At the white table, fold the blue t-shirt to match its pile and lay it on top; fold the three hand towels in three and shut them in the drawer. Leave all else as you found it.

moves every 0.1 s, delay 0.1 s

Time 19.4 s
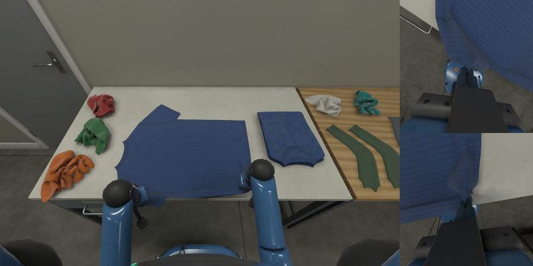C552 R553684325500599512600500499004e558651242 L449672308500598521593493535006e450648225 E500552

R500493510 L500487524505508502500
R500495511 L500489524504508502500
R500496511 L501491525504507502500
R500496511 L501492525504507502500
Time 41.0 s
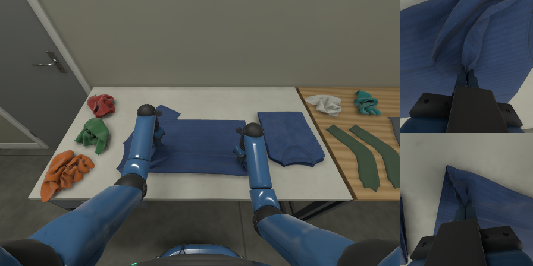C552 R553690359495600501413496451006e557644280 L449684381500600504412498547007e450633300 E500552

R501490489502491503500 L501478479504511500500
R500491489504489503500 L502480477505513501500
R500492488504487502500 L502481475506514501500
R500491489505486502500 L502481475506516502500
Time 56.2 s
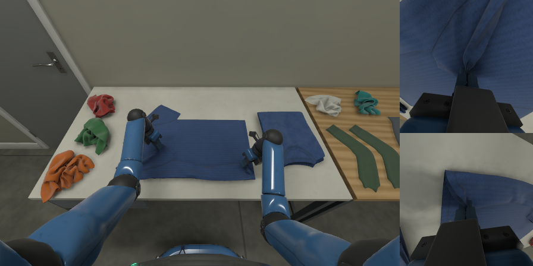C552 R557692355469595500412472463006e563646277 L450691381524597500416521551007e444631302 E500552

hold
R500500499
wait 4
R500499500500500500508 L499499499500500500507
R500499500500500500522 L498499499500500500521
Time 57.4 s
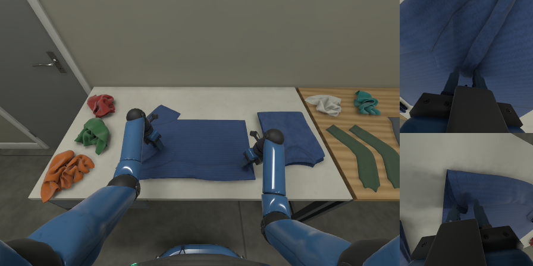C552 R558691356469595500412472463034e563645277 L449690381524597500416521551034e444632302 E500552

R507485501503495496500 L493485502504505504500
R507479501506491493503 L493482501507509507503
R506483502506489493500 L494486501506510507500
R506491501503489494500 L495491502504510506500
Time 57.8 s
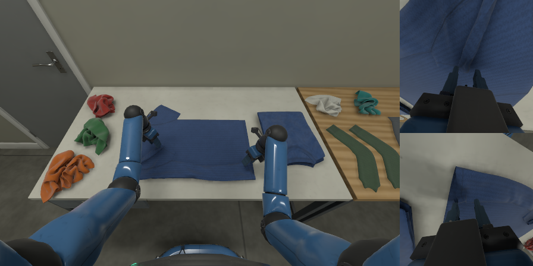C552 R561684356477597504415482451037e563645277 L446684382516599505421510561037e445633300 E500552

R505494502502490494500 L495494502503511506500
R504496503502490494500 L495496503503511506500
R504496504502489495500 L495496504503511505500
R504496504503488495500 L495496504502512505500
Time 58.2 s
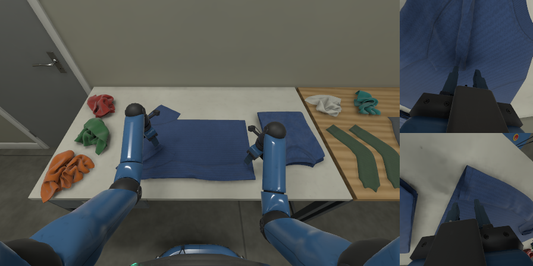C552 R563682357484599504423490437037e562645279 L444682383509599508432500574037e445633300 E500552

R504496504503487495500 L496496505502513505500
R503496504502487495503 L496497505503514505503
R503497505501487495500 L497497506503514504500
R503498506501486495500 L497498507503515504500
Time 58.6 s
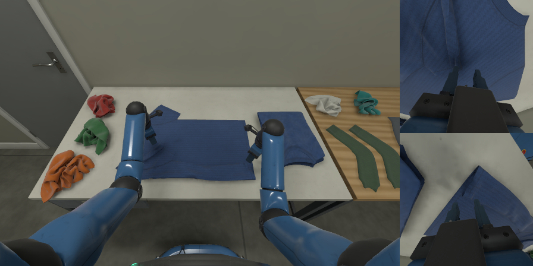C552 R565680360491599505436498423037e562644281 L442680386504599510449493586040e446633301 E500552

R502499506501486495500 L498498508502516504500
R502499506501486495500 L499498507502516504500
R502498506501486496500 L499498507502515503500
R501498505501488496500 L499499506502514503500
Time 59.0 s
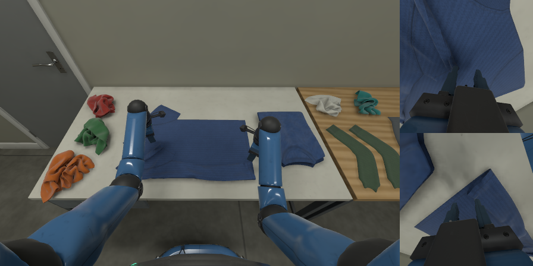C552 R566680362497600505455503411040e561643283 L441680389501599513472488595040e446631302 E500552

R500499504500491497500 L499499505501511502500
R500500502500493498500 L500500503500507501500
R501500501 L500500502
L500500501501501500500
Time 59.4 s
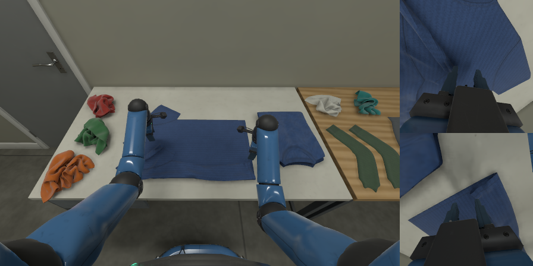C552 R566680363500600505465505407040e561643284 L441680391500599513483487598040e446630304 E500552

L500499500
hold
hold
B502500499
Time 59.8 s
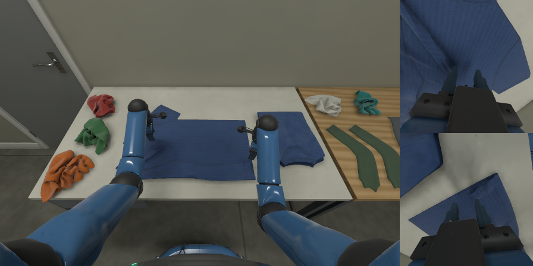C552 R566680364500600505464505407040e560643284 L441680391501599514484486598040e446631303 E500552

B506500497
B511501495
B515501493
B519501491
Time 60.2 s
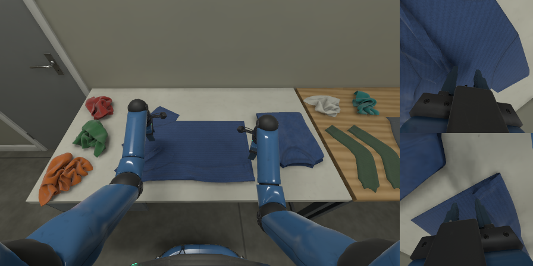C552 R566679364500600505464505407040e560643285 L441679391501599514484486598040e446631304 E500552

B523501490
B526501489
B528501487
B530501486
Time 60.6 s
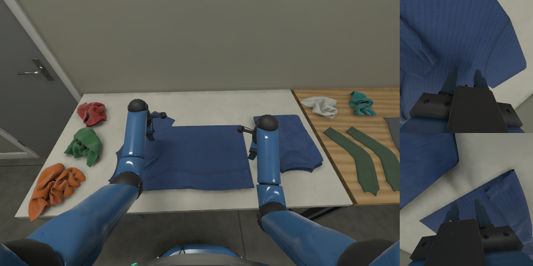C552 R566680364500600505464505407040e561643284 L441680391501599514484486598040e446631303 E500552

B532502485
B533502485
B533501484
B533501485
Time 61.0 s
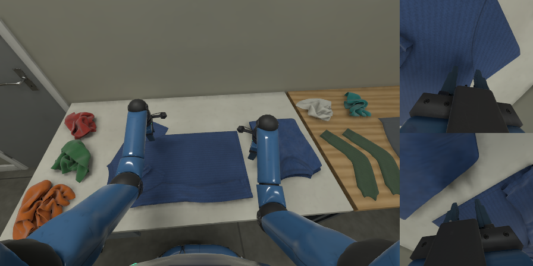C552 R566680363500600505464505407040e561643284 L441680391501599514484486598040e447631303 E500552

B532501485
B531501486
B528501487
B526502488
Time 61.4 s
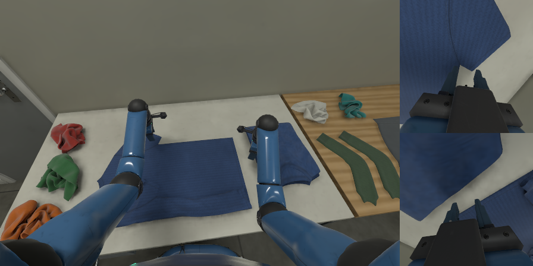C552 R566680363500600505464505407040e560643284 L441680391500599514484486598040e446631303 E500552

B523501489
B519501491
B515501493
B511501495
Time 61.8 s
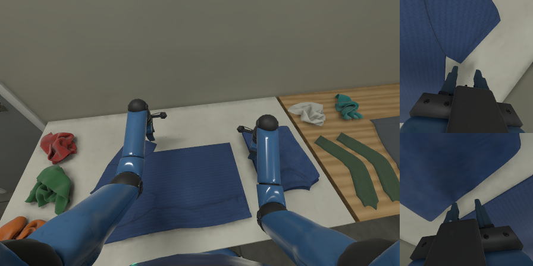C552 R566680363500600505464505407040e560643283 L441680391501599514484486598040e446631303 E500552

B507500497
hold
hold
R499499499 L499499499
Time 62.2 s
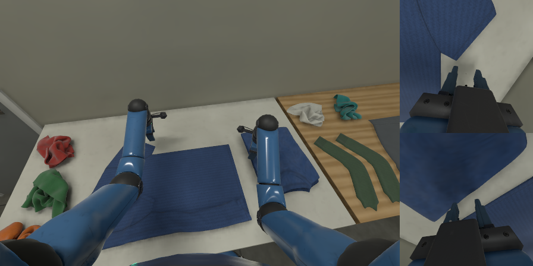C552 R566680363500600505464505407040e560643284 L441680391501599514484486598040e446631303 E500552

R495499502500497500500 L494499500499503500500
R490499507499494500500 L488499501499506500500
R485499512499491500500 L481499502498509501500
R480499514499489500500 L476499502497511501500
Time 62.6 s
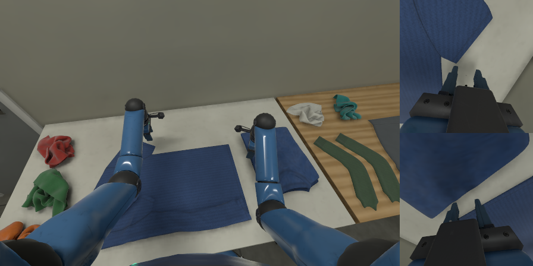C552 R562679366500600504472504404040e559642287 L436679391501599512492488599040e444629305 E500552

R478499515499488499500 L474499502497512501500
R478498515499488499500 L474498502497512501500
R479498515499488500500 L474498502497513501500
R479498515499488500500 L473498502497513501500
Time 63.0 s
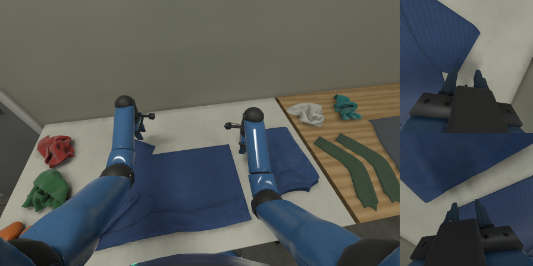C552 R553679373500600502490502400040e556638294 L425679392502600507511493599040e438624309 E500552

R478498515499488500500 L474498502497512501500
R479498514500488500500 L474498502497512501500
R481498513500489500500 L476499502497511502500
R484499511499491500500 L479499501498509501500
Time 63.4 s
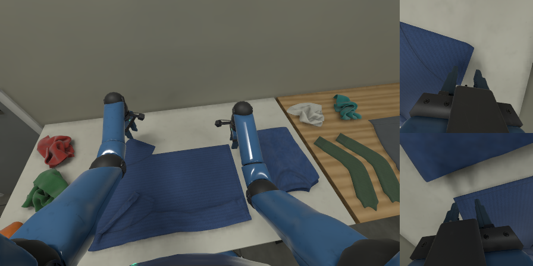C552 R543678379500600501508501400040e552633300 L414679393501600502529498596040e433618314 E500552

R488499509499493500500 L485498501498507501500
R491499506500495500500 L490498501499505501500
L495499501
L499500499500501500500
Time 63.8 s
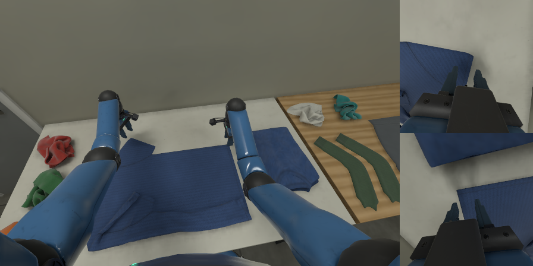C552 R539678382500600500516500401040e550630304 L409678393500600500537500593040e430614316 E500552

L500499499
R500499500
L500499500
hold
L500499501
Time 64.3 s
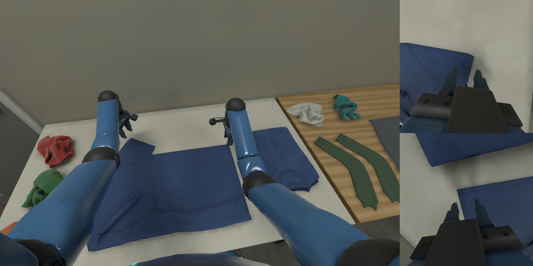C552 R539678382500600500516500401040e550630304 L408678393500600500537500593040e430614316 E500552

L501499501
hold
hold
hold
R500502500 L500502500
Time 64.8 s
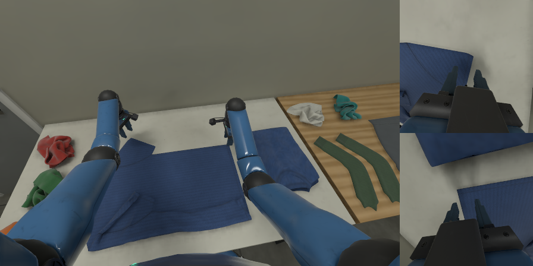C552 R539678382500600500516500401040e550630304 L409678394500600500537500593040e430614317 E500552

R500509500e500509500 L500509500e500508501
R500517499e500518500 L500516500e500517500
R500521499e500521500 L500521500e500521500
R500518501e500520500 L499519500e500519500
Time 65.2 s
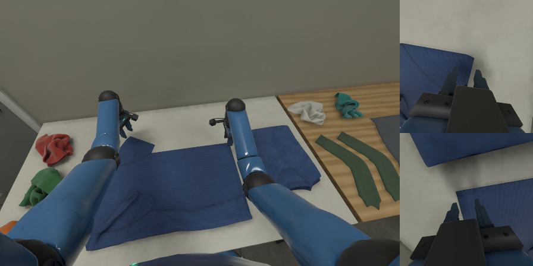C552 R539679382500600500516500401040e550631304 L409679394500600500537500593040e430614317 E500552

R500513500e500515501 L500513500e500516500
hold
hold
L500499499
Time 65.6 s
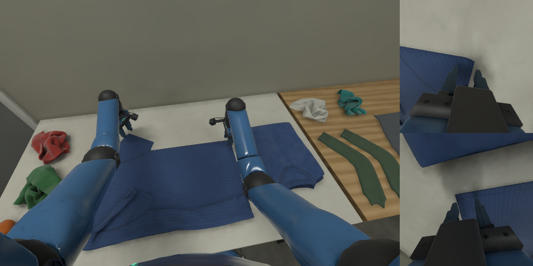C552 R539678382500600500516500401040e550630304 L409678394500600500537500593040e430614317 E500552

hold
hold
R501503501 L500503499
R501506501500499500500 L499507498
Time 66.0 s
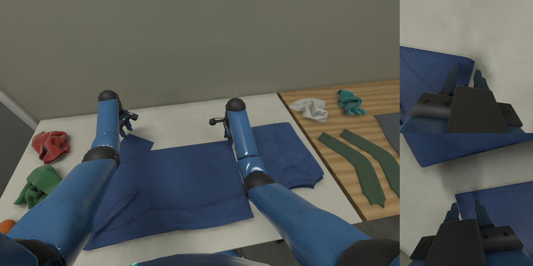C552 R539679382500600500516500401040e550630304 L409679394500600500537500593040e430614317 E500552

R501509500 L499511497
R502512500 L499512497
R502513500 L499512497
R501510501500500501500 L499511498
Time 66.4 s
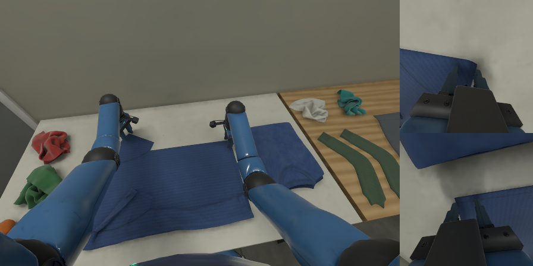C552 R540684383500600500517500401040e550631303 L408684393500600500537500593040e430614316 E500552

R501508501 L499508498499500500500
R501505500 L499505499
L500502499
hold
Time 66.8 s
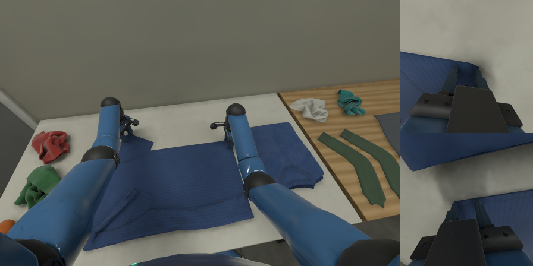C552 R540686383499600500517500401040e551631303 L408686392500600499537500593040e430614317 E500552

R500500500
R500500500 L500500500
hold
hold
R500501500 L500501500
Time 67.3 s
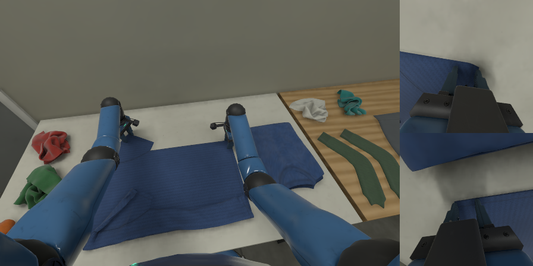C552 R540686383499600500517500401040e551631304 L408686392500600499537500593040e430614317 E500552

hold
R500501500 L500501500
L500502500
R500501500
R500502500500500500492 L500502500500500500492
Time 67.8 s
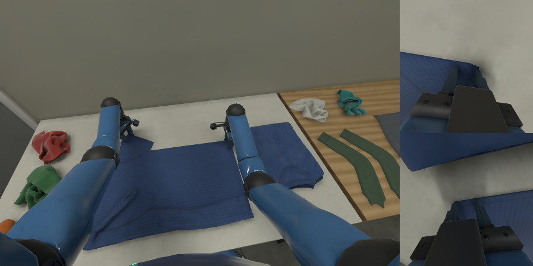C552 R540687383499600500517500401040e551631304 L408687392500600500537500593040e430613317 E500552

R500502499 L499502499
R500502498500500500490 L499503498500500500490
R500502497 L499503497
R501502497500500500490 L499503496
R501502497500500500490 L499503496499499500490
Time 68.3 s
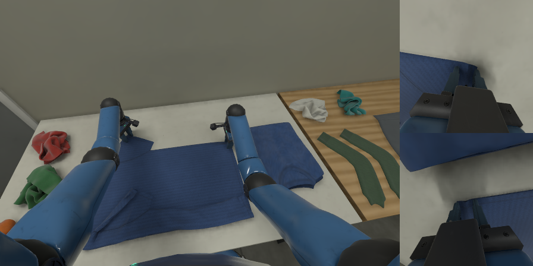C552 R540687382499600500517500401026e551631303 L407687392500600500537500593030e429615316 E500552

R500502497500500500490 L499503496499499500490
R500502497 L499503497500500500496
R500502497500500500494 L499503496500500500490
R500502497 L499503496
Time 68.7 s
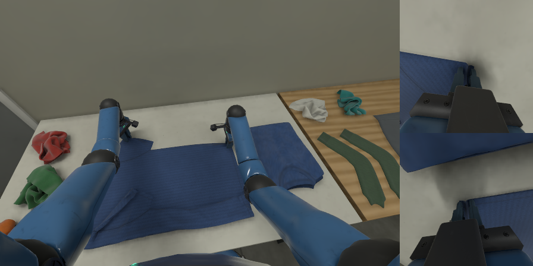C552 R541687381500600500517500401011e551632302 L407687391500600500537500593012e429617314 E500552

R500502498500500500496 L499503497499500500496
R500502497 L499503497
R501502497 L499503496
R501502497499500500500 L499503496
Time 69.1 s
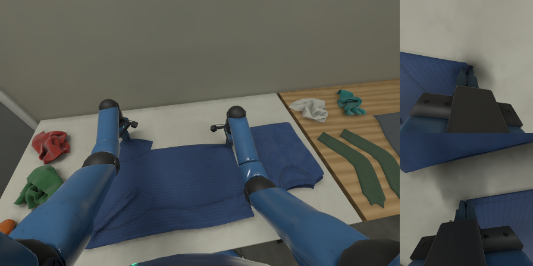C552 R541687380500600501517501401006e551633301 L407687390500600500536500593006e429618314 E500552

R500503497 L499503496
R500503497500500500490 L500503497499500500490
R500502498
hold
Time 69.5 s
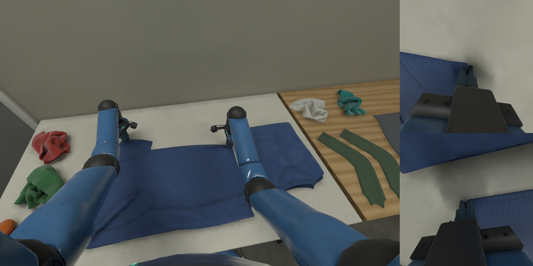C552 R541687379500600501517501401005e551634300 L406687389500600500536500593005e429618313 E500552

R500502500499500500500 L500504499
hold
hold
R500500499 L500498497500500500500
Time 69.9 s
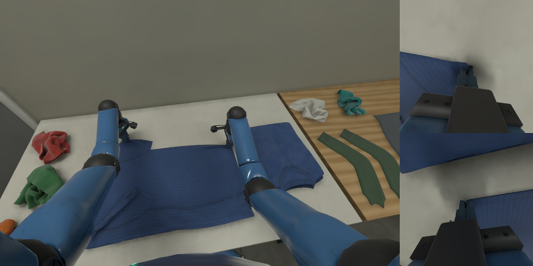C552 R541687379500600500517500401005e551633300 L406687389500600500536500593005e429618313 E500552

R500497498 L501492494501500501500
R500494496 L501485492502499501500
R500491495 L502479489503498500500
R501490494500501500500 L503477486503497500500
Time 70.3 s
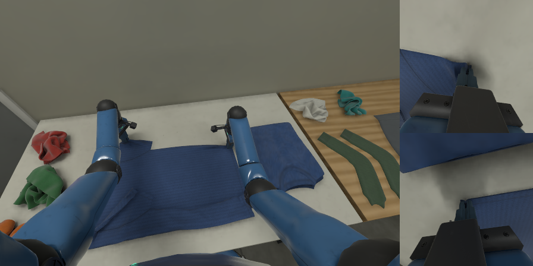C552 R541685378500600500517500401005e551634298 L407682386499600502535498593005e431625307 E500552

R501490494 L503478484504496500500
R501491494501500500500 L502480484505496500500
R501492494502500500500 L502481483506495500500
R501493493502500500500 L503481482507494500500
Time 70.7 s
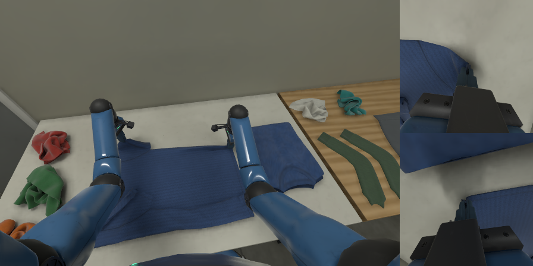C552 R542681375500600501516501401005e552636296 L408673379499600510530491595005e433633298 E500552

R501493493503500501500 L503481481507494500500
R501494493503500501500 L503482480508494500500
R501494493503500500500 L504484480508494500500
R502494492504500500500 L504486480507494500500
